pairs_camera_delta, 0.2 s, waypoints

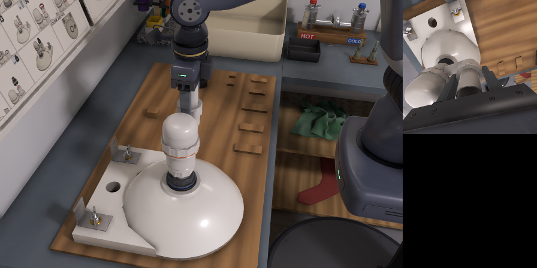R -24 -63 843, -2 76 65, 23 -63 74, 54. Base. Camera 1494, 2 -76 -65

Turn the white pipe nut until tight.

position x=+4 y=+1 z=-1 rotation rx=+0.0 ry=+2.8 rz=+2.3 grip=-5 | base forward=+0 left=+0 turn_left=+0.0
